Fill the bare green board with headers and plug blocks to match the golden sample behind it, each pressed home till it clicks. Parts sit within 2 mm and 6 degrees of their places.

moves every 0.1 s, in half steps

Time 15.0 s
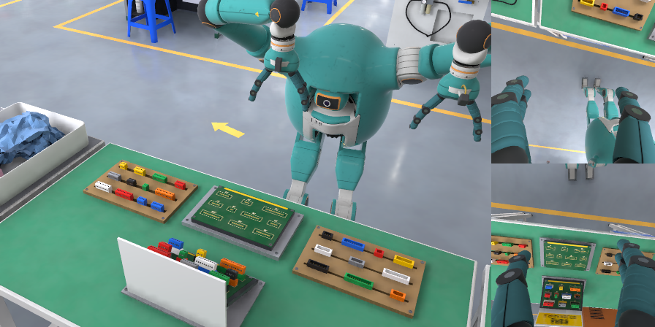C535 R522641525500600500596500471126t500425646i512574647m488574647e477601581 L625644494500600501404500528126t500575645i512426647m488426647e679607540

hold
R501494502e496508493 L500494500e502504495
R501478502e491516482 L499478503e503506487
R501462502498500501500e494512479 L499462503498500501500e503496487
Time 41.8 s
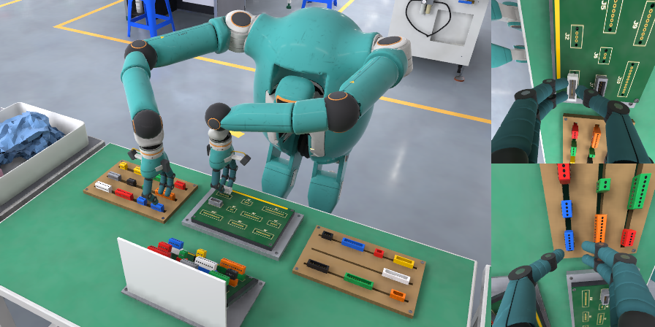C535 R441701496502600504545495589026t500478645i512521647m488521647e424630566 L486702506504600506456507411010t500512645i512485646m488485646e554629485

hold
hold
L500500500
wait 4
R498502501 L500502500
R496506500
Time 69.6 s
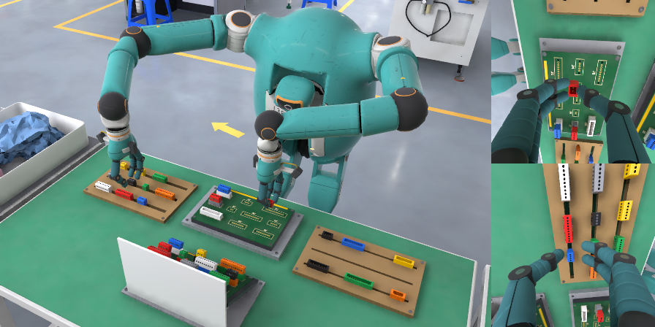C535 R416696508503600504545495589026t500478645i512520647m488521647e418625579 L514692482504600506456507411010t500513645i512487647m488487647e584619472

R470544508 L405502538
R489538501 L413508532
R498528501 L421518530
R500514500499500503500 L452532520
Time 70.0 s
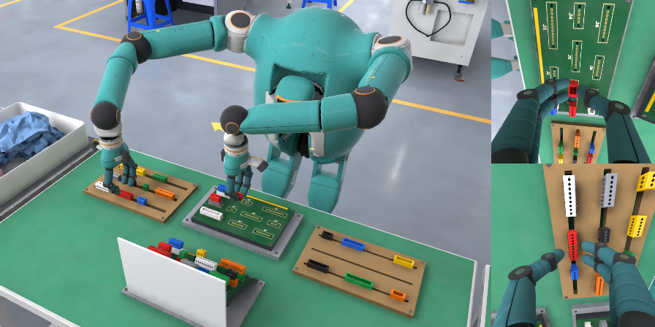C535 R412704509502600505545495589026t500478645i512520647m488521647e418629579 L495694489504600506456507411010t500513645i512487647m488487647e565622479

L479544508500500500500
L494540501
L498526501
L500514500
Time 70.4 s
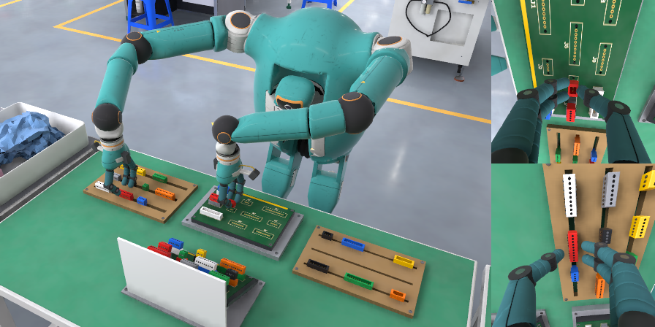C535 R412704509501600504545496589026t500478645i512520647m488521647e418629579 L492702490504600506456508411010t500513645i512487647m488487647e561627481

hold
hold
hold
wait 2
L503500501
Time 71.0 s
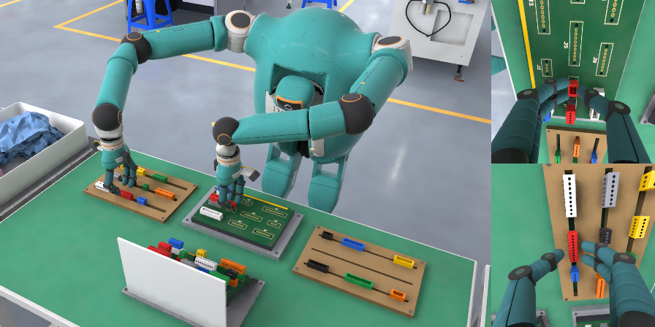C535 R412704509501600504545496589026t500478645i512520647m488521647e418629579 L492703490504600506456507411010t500513645i512487647m488487647e562627481

hold
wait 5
L500502500
R501504502 L499506503
R501506502 L501508502501500502500
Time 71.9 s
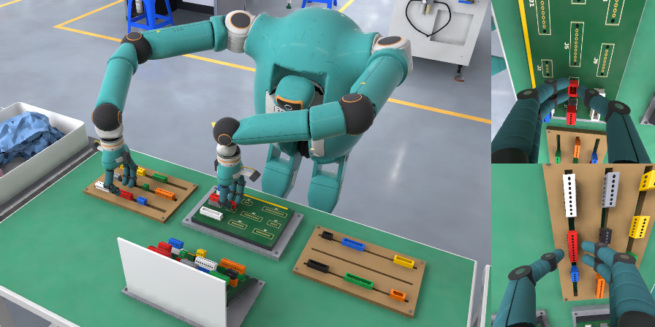C535 R412704509501600504545496589026t500478645i512520647m488521647e418629579 L492703491504600506456507411010t500513645i512487647m488487647e562627481

R500508500 L500510500
R500510500 L500510500
R500512500 L500512500
R500510500 L500510500
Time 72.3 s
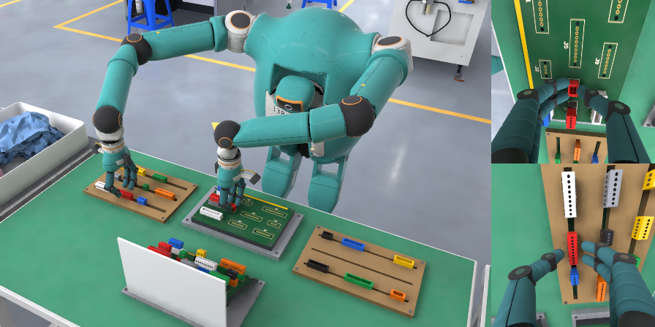C535 R412706510501600504545495589026t500478645i512520647m488521647e419630579 L492705491503600507456507411010t500513645i512487647m488487647e562629481

R500510500
R500510500
R500510500
R500506500
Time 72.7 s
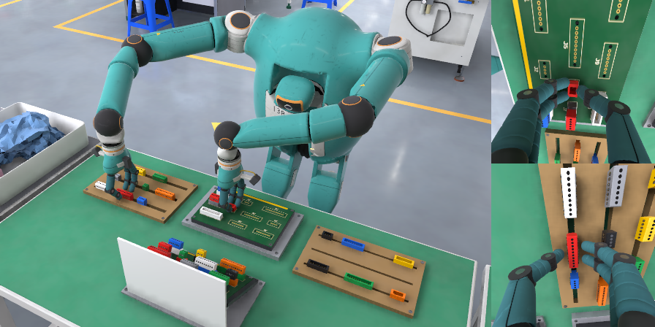C535 R412709510501600504545495589026t500478645i512520647m488521647e419631579 L492706491503600507456507411009t500513645i512487647m488487647e562629481

hold
hold
Rt500503500i500495500m500495500 L500508500t500482491i500515493m500516493
Rt500504500i500494500 L500514500t500477488i500519491m500520491
Rm500495500 L501518502t500477488i500520491
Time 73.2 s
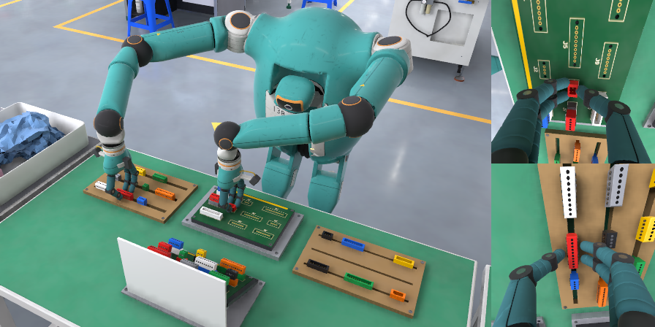C535 R412709510501600504545496589021t500480645i512517647m488518647e419631579 L492706491503600507456507411009t500513645i512487646m488487646e562629481

R499502498t500504501i500494500m500495500 L501520502t500477488
Rt500504501i500494500m500495500 L503520501
Rt500505500i500494500m500495500 L503520501t500477488
Rt500501500i500499500m500494500
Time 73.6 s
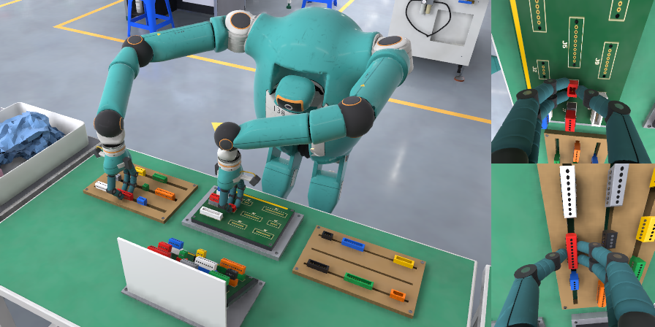C535 R412709510501600504545495589012t500484646i512513648m488513647e419631578 L492706491502600506456507410008t500512644i512487646m488486647e562629481

Rt500506498i500495498m500496499
Rt500516493i500488494m500489495
Rt500525487i500481491m500483491
Rt500526486i500480490m500481490
Ri500480491
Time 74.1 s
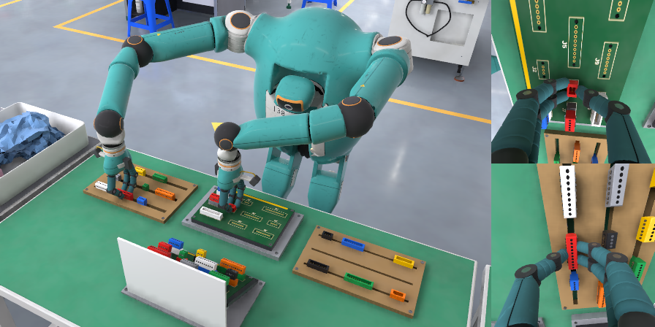C535 R412709510501600504545495589009t500486645i512511647m488511646e419631578 L492706490502600506456507410008t500512644i512486646m488486647e562629481

R496498497
R496496497
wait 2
R498500496
hold
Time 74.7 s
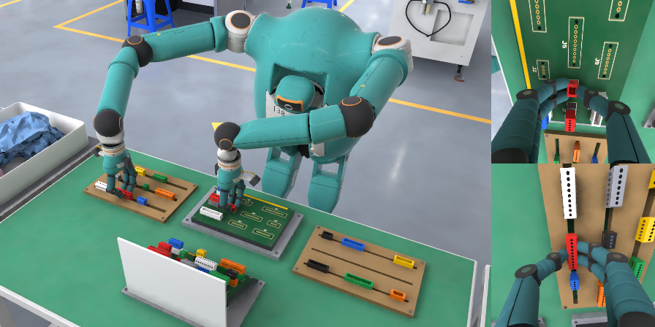C535 R412709510501600505545495589009t500486645i512512647m488512646e419631578 L492706491502600506456507410008t500512644i512486646m488486647e562629481

R498492496t500522489i500481491m500483492 L501514502t500488495i500510496m500511496
R498478496t500520490i500483492m500484493 L501506502t500499500i500501500m500501500
R498458496t500519491i500484493m500485494 L501500502t500501500i500499500m500499500
R499434498t500518492m500486494 Lt500502500i500497500m500497500
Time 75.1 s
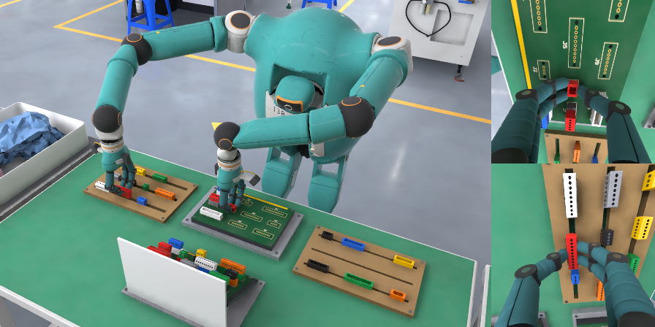C535 R412704509501600504545496589009t500485645i512512647m488512646e418629579 L492706491503600507456507411012t500514645i512485647m488485647e562629481

R520432495502500499500i500485494m500487494 L501496502t500503500i500496500m500497500
R555444480t500517492 L501484502t500506500i500494500m500494500
R581468469i500486494e510484470 L508466498t500507500
R592488465502500499500t500517493m500487495e514492462 L519448493i500497500m500497500
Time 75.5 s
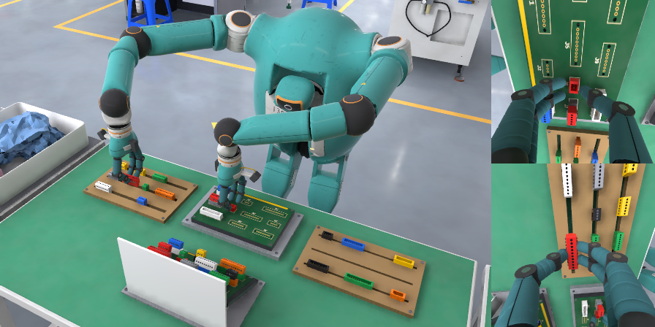C535 R422692505501600504545495589009t500485645i512512647m488512646e419624577 L493702491503600507456507411022t500519645i512480647m488480647e563627480

R597500465e518502455 L540450487498500501500
R598500463501500497500t500516493m500488495 L569470477
R598502463 L589490469t500500501
R598502463 L595498466
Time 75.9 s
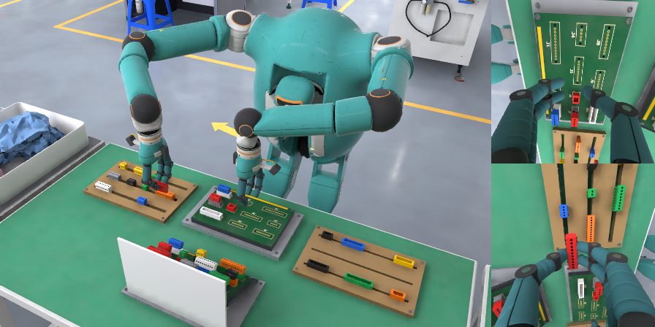C535 R444691497502600505545494589009t500485645i512512647m488512646e424625566 L507694486502600505456506410026t500522645i512479647m488479647e577621474

R597502465502500499500 L593502467
R597500465e539504440 L594502469499500498500
R592500465e543502443 L594502469
R584504467e543506447 L593502467
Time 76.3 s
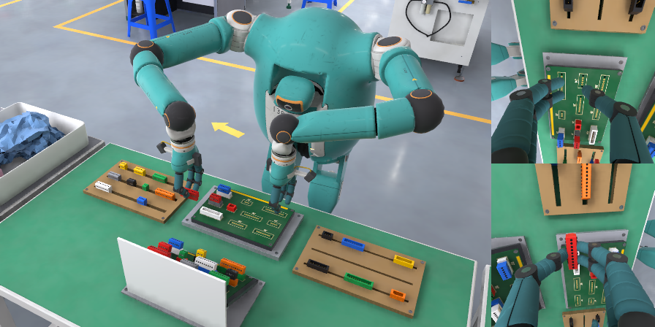C535 R465691489502600506545494589009t500485645i512512647m488512646e432626553 L528694479502600505456505410026t500522646i512479647m488479647e598619470

R572510473e540510455 L595502466
R551522481e530514467 L594502469
R530524489 L586504471
R512526496 L578518472499500498500
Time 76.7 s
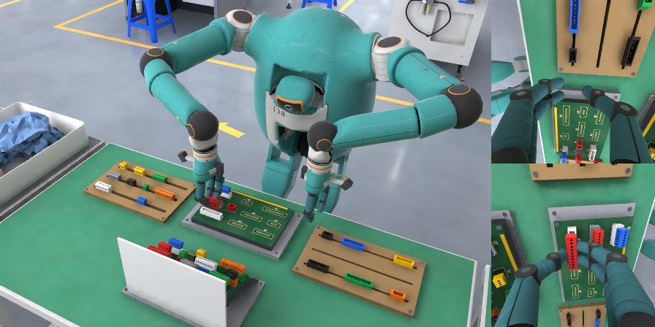C535 R477695485503600506545493589009t500485645i512512647m488512646e439629546 L548695472503600505456506410026t500522646i512479647m488479647e618617472

R502518499 L556528479
L529542490
R498504501502500499500 L508542498
L500530500500500500500
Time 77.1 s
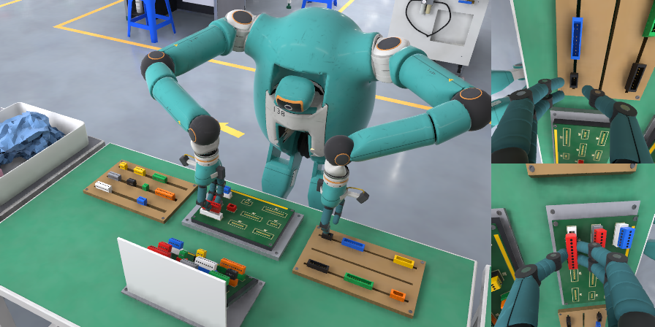C535 R477697485503600506545493589009t500485645i512512647m488512646e439630546 L556703469503600504456505410026t500522646i512479647m488479647e624620474

R500500500 L500518500
hold
hold
hold
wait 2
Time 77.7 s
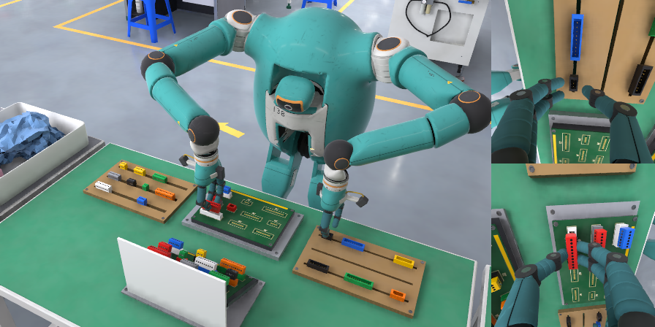C535 R477697485503600507545493589009t500485645i512512647m488512646e440630546 L556705469503600504456505410026t500522646i512479647m488479647e624621474

R501502502
hold
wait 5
R501502502 L500502500
R502504504 L500506500
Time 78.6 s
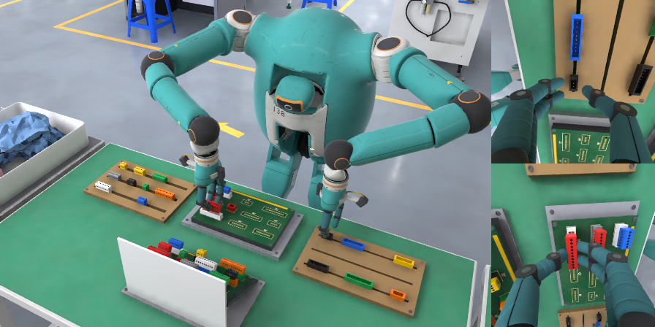C535 R477698485503600507545493589009t500485645i512512647m488512646e439630546 L556705469503600504456505410026t500522646i512479647m488479647e624621473

R502508504498502501500 L500508500
R501510502 L500508500e495498498
R500510500 L500510500
R500510500 L499510498
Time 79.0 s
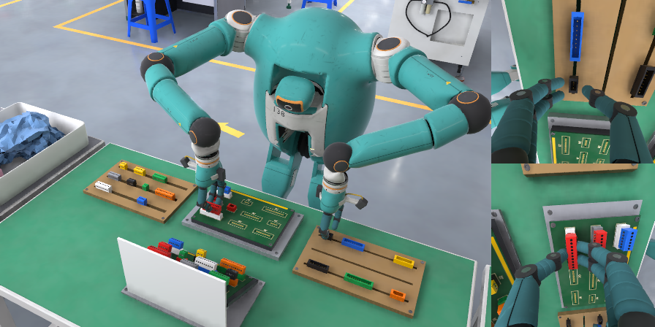C535 R477699485503600506546494589009t500485645i512512647m488512646e439631546 L556707469503600504456505410026t500522646i512479647m488479647e623621473

R500510500 L500510500
R500510500 L500510500
R500508500 L500510500
L500510500
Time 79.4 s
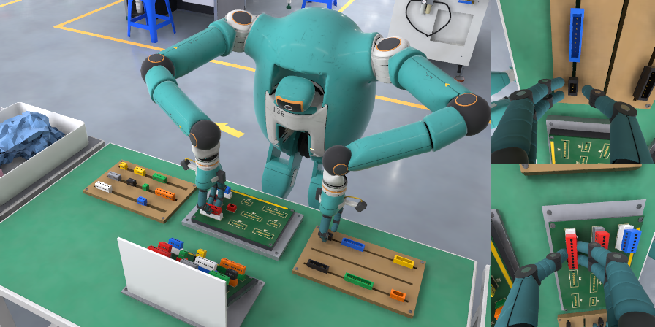C535 R477701485502600506546494589009t500485645i512512647m488512646e439632546 L556709469503600504456505410026t500522646i512479647m488479647e623622473

L500508500
hold
hold
hold
R500510500 Lt500494500i500505500m500506500
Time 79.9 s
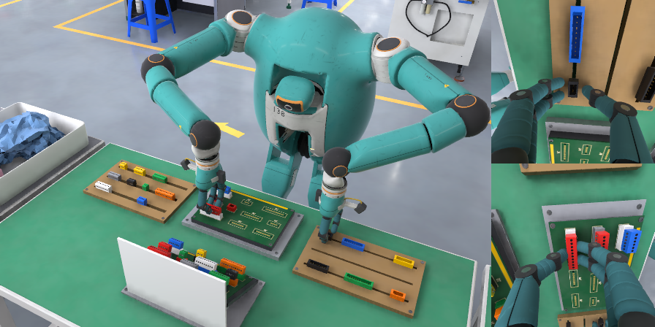C535 R477701485502600506546494589009t500485645i512512647m488512646e439632546 L556710469503600504456505410026t500522646i512479647m488479647e623623473

R500514500
R500518500 Lt500494500i500505500m500506500
R500522500 Lt500494500i500505500m500506500
R501522502 Lt500494500i500505500m500506500
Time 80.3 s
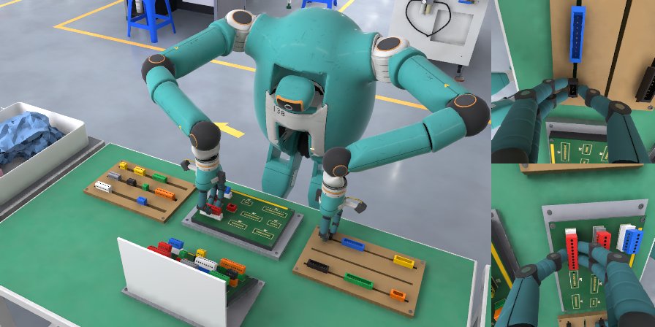C535 R477702485502600505546494589009t500486645i512512646m488512646e439633546 L556710469503600504456505410013t500515646i512485647m488486647e622623473

R501520502 Lt500499500i500505500m500503500
Lt500496498i500503499m500504498
Lt500489495i500507497m500508496
Lt500483492i500511495m500512494
Lt500482492i500512495m500513495
Lm500513495
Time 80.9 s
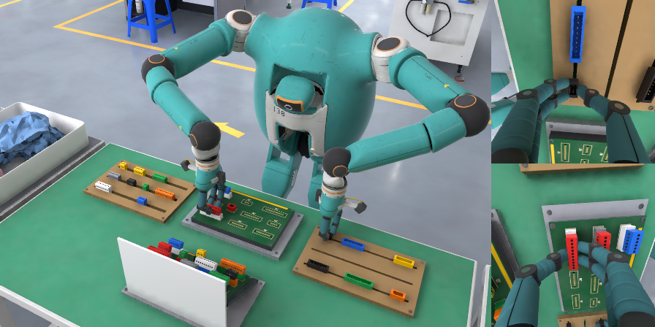C535 R477702485502600505546494589009t500486645i512512646m488512646e439633546 L556710470503600504456505410010t500514645i512486647m488487647e622623473

hold
L498498496
hold
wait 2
R501512502t500508497i500493498m500494498 L498484496
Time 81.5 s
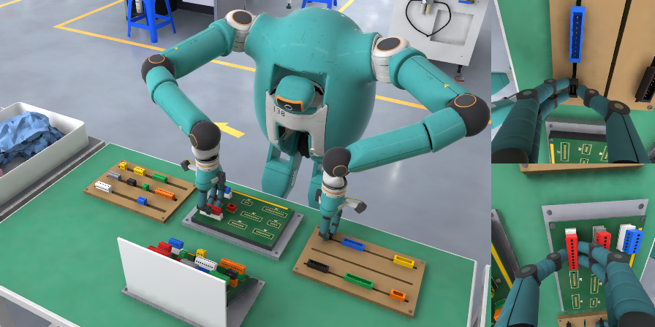C535 R477702485502600505546494589009t500486645i512512646m488512646e439633546 L556710469503600504456505410010t500513645i512486647m488487647e622623473

R501504502t500501500i500499500m500499500 L498466496
R501502502t500499500i500501500m500501500 L499440498
R501502502t500498500i500503500m500503500 L491422504
R501492502502502499500t500497500i500504500m500504500 L460436522
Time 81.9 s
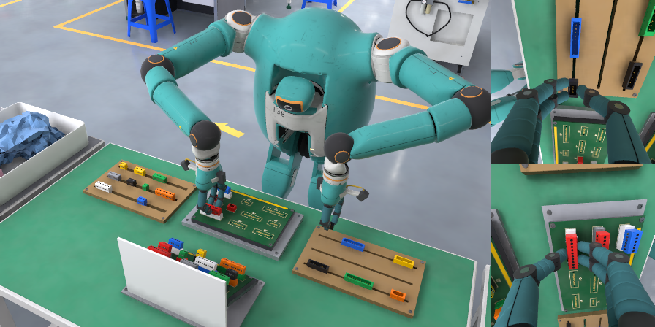C535 R477701485502600506546494589013t500483645i512514647m488514646e439633546 L555698469503600504456505410010t500513645i512486647m488487647e624617474

R496480502502506499500t500494500i500507500m500507500 L427462541502500499500e433486486
R479470511500510500500t500494500 L409484550e410496485
R456468524499512503500t500496500 L403496553502500499500
R437482540501516502500t500499500 L403502557
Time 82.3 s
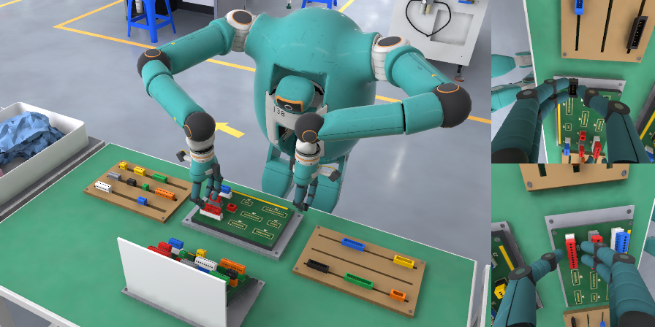C535 R473696488502600506551494586026t500477645i512520647m488520646e436629550 L537692479503600505456506410010t500513645i512486647m488487647e606616471

R421494548500520500500 L402502555502500499500
R414500552500520500500e450486570 L403502553
R414502552501520502500e456484569 L403502553
R416502551501520502500e461488569 L410506552
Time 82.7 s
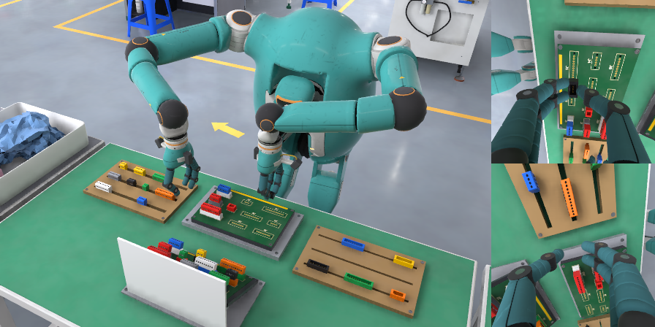C535 R454694499502600505564495577026t500477645i512521647m488521646e425626564 L515692491504600506456507411010t500513645i512486647m488487647e583619472

R417502553501518502500e467490568 L422516545
R416500551501518502500e471488568 L449534528
R418502550500520500500e477488565 L475546512
R427512546500518500500e481494556 L493544504502500499500
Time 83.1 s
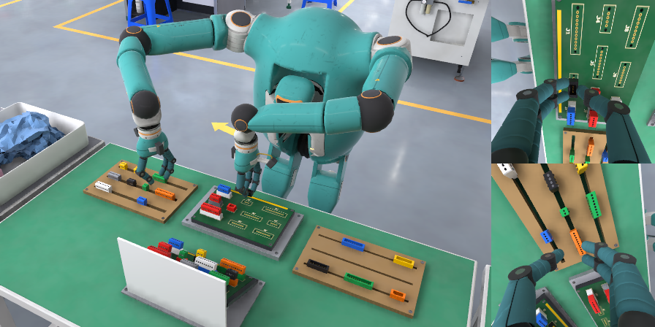C535 R436695511502600505575495566026t500477645i512521647m488521646e418624579 L503699498504600506456507410010t500513645i512486647m488487647e570624476

R436518538499516503500 L498528501
R459534525501514502500
R480540510501510502500 L500504500
R495536503500506500500
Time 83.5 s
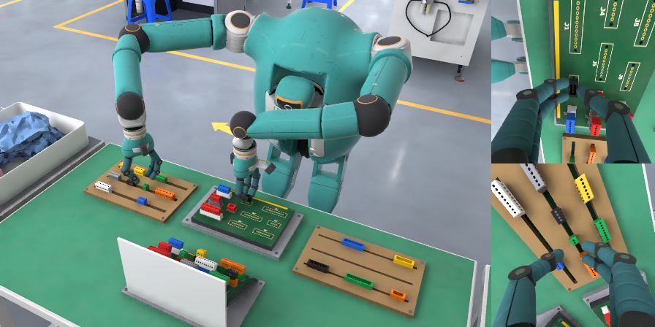C535 R426701516502600504581496558026t500477645i512521647m488521646e416625586 L502702498504600506456507411010t500513645i512486647m488487647e570626477

R500524500500504500500
hold
hold
hold
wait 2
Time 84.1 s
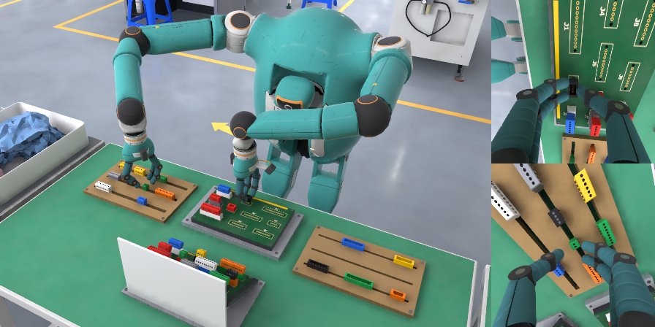C535 R426704516502600504582496557026t500477645i512521647m488521646e416627585 L502703498504600506456507411010t500513645i512486647m488487647e570626477

R500502500500502500500 L501502502
hold
R500500500500500500500 L501502502
R500500500
hold
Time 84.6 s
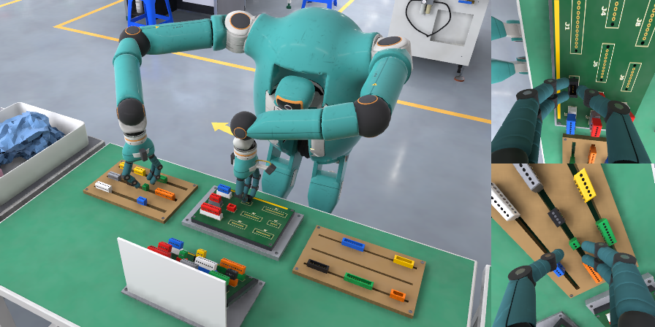C535 R426704516502600504583496556026t500477645i512521647m488521646e416627585 L503703498504600506456508411010t500513645i512486647m488487647e570626477

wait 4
R501502502
R501504502 L500502500
R500506500 L498506501500502500500
R500510500 L500510500
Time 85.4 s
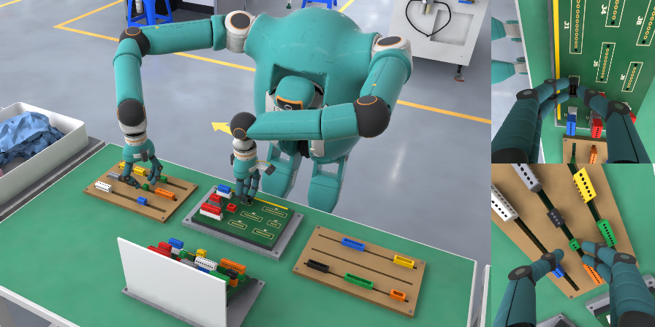C535 R426705516502600504583496556026t500477645i512521647m488521646e416627585 L502704498504600506455508411010t500513645i512486647m488487647e569626477

R500510500 L500512500t500484493i500513495
R500510500 L500512500
R500510500 L500508500
R500510500 L500504500
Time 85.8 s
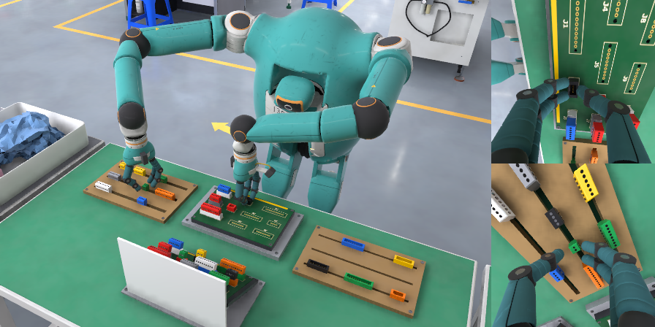C535 R426707516502600504582496556026t500477645i512521647m488521646e417628585 L503705498504600506455508411010t500513645i512487647m488487647e569628477

R500510500
R500510500
R498508501
hold
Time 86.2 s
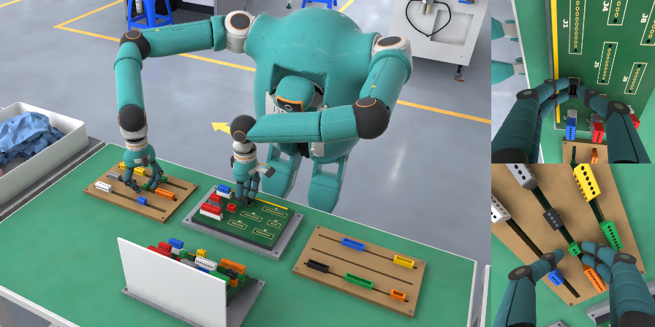C535 R426709517502600504582496556026t500477645i512521647m488521646e417629585 L503706498504600506455507411010t500513645i512487647m488487647e569628477

hold
hold
hold
R499498498
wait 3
Rt500505500i500495500m500495500 L500508500t500478489i500518492m500518492
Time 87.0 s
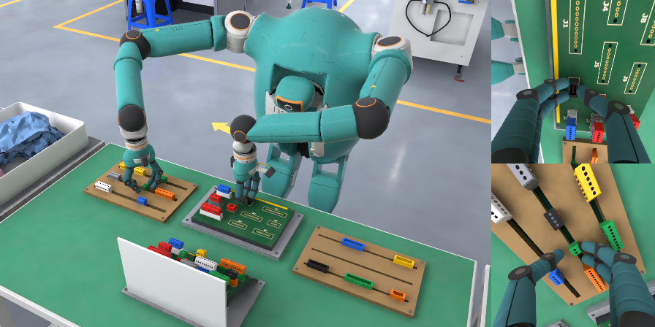C535 R426709516502600504583496556026t500478645i512521647m488521646e417629585 L502706498504600506455507411009t500513645i512487647m488487647e569628477

L500514500t500476487i500519490m500520491
Rt500505500i500495500 L500518500i500520490
Rt500505500i500495500m500495500 L502520499500500500500
Rt500505500i500495500m500495500 L503520501i500520491
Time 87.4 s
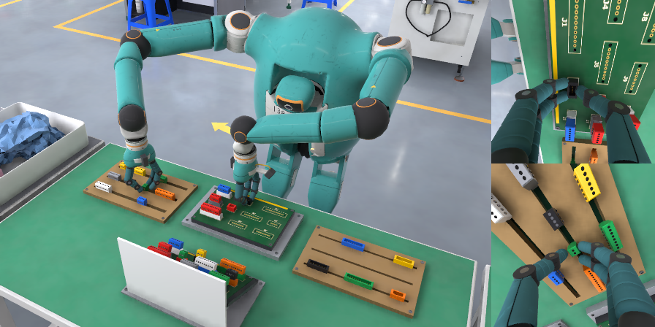C535 R426709517502600504583496556014t500484645i512515647m488515647e417629585 L502706498504600506455507411009t500512644i512486646m488487647e569628477

R499500498t500505500i500495500m500495500 L503520501t500477488i500519492
Rt500505500i500499500m500495500
Rt500499500m500495500
Rt500499500m500495500
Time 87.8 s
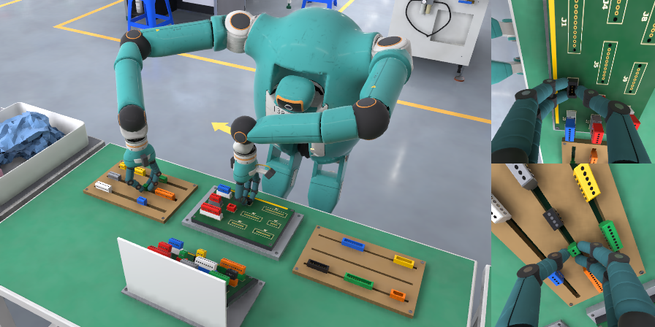C535 R426709517502600504583496556009t500486646i512515647m488509647e417629585 L502706498503600506455507411008t500512644i512486646m488486647e569628477

Rm500495500
Rt500505498i500495498m500498499
Rt500512495i500490496m500494496
Rt500510496i500491497m500495497
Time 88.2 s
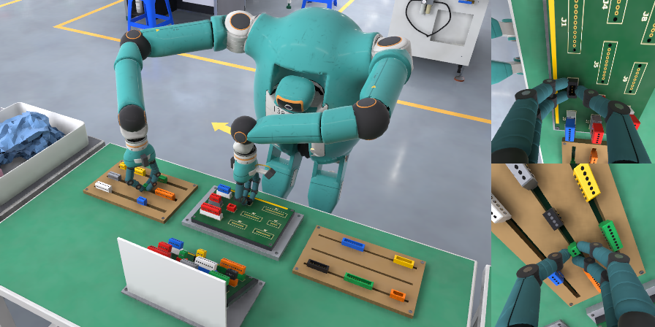C535 R426709517502600504583496556003t500489645i512514647m488504645e417629585 L502706498503600506455507411008t500512644i512486646m488486647e569628477

Rm500497498
Ri500490496
Rt500508497i500488496m500498500
Rt500509496i500487495m500497499
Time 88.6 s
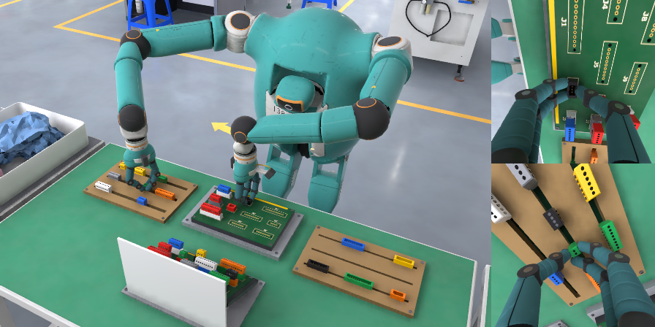C535 R426709517502600504583496556002t500489644i512514647m488503644e417629585 L502706498503600506455507411008t500512644i512486646m488486647e569628477

R499498498 Lt500482492i500515495m500516494
R499486498t500510496m500497498 L503510501t500494497i500505498m500506498
R499470498i500486495 L503502501t500501500i500499500m500499500
R499446498 L501502502t500502500i500498500m500498500
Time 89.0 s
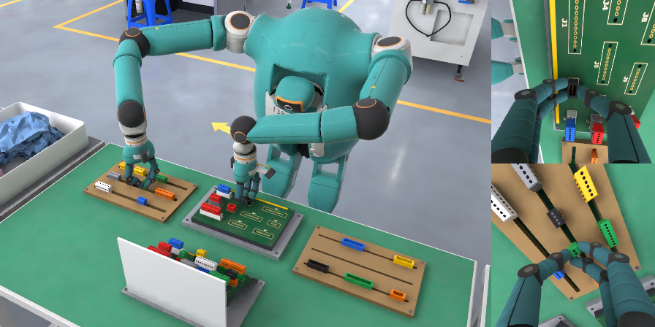C535 R426704516502600504583496556001t500490644i512514647m488502643e416628585 L502706498504600506455507411012t500514644i512485646m488485647e569628477

R505430497 L501500502t500502500i500497500m500497500
R535436485502500499500e504468485 L501488502t500504500i500496500m500496500
R569456472 L504472500t500506500i500495500m500494500
R589478463 L518454491t500507501i500497501m500496500
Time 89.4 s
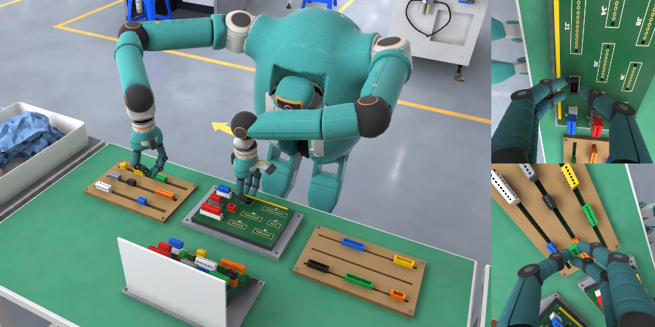C535 R436692512502600504583496556001t500490644i512514647m488502643e417622582 L503702498504600506455507411021t500519644i512480646m488480647e570626476

R596494459502500499500 L535446480t500504501
R598500460 L562462467i500499500
R597502461 L583484456500500500500e588476479
R596502459502500499500 L594498451
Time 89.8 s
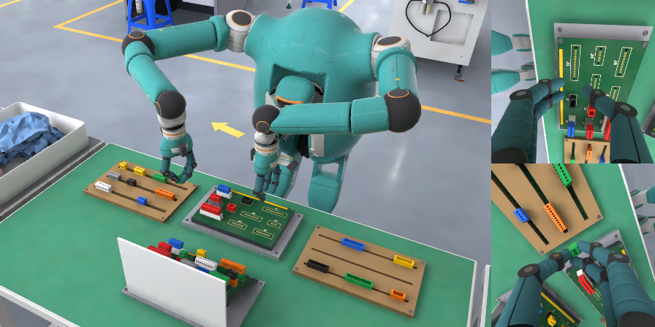C535 R457691503502600505583495556001t500490644i512514647m488502643e422624568 L518694490503600505455506411025t500522645i512479646m488479647e584620472

R596500459 L593500449
R597504461e544508431 L594504451
R594502460e548504431 L594500451500500500500
R589502463e551506437 L593500449
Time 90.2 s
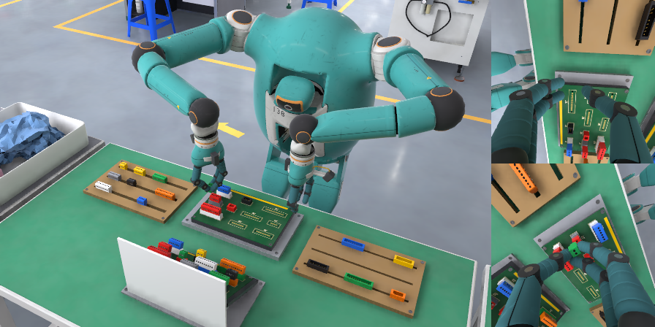C535 R479692494502600506582495556001t500490644i512514647m488502643e433626553 L539695479503600505455506411025t500522645i512479646m488479647e606617471

R580506467501500497500t500509497i500485494m500499500e551510446 L593502449
R561514474 L592500452
R541528484 L594502451
R519530493 L592502452499500498500
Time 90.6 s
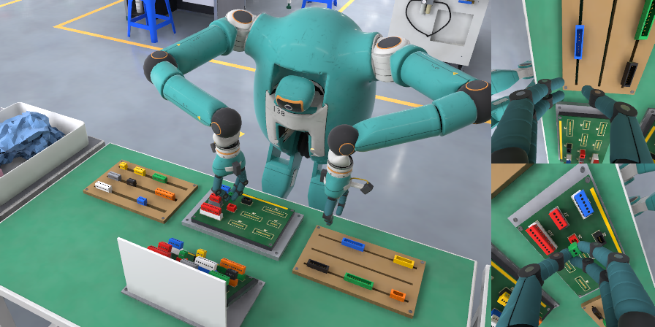C535 R491696489503600507582494556001t500490645i512514647m488502644e442629543 L560695468503600505455506411025t500522645i512479646m488479647e626615475

R505524497 L593500449
R500512500 L591500450498500501500e568482533
L593502449e562484534
L593500449e558488536
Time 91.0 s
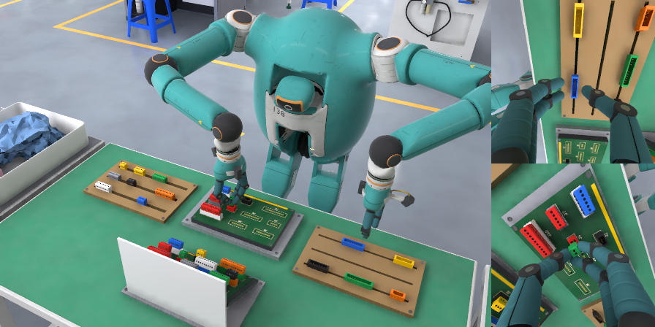C535 R491698489503600506582494556001t500490645i512514647m488502644e442631543 L581695457503600505455506411025t500522645i512479646m488479647e642612482

L594502451e547492532
L589508454e536492527
L578518459499498498500
R500500500 L549530473
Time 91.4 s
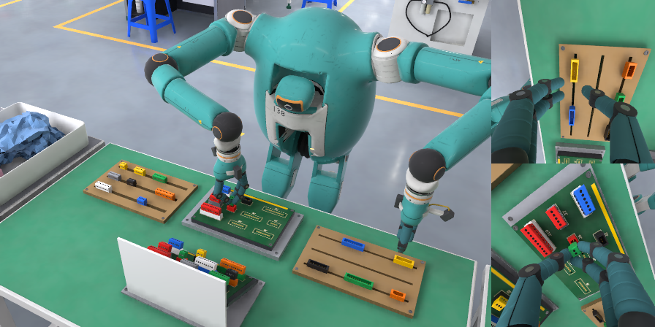C535 R491697489503600506582494556001t500490645i512514647m488502644e442631543 L599697448503600504456505410025t500522645i512479646m488479647e651611488

L523546488
L507542496
L502526499498500501500
L499512498
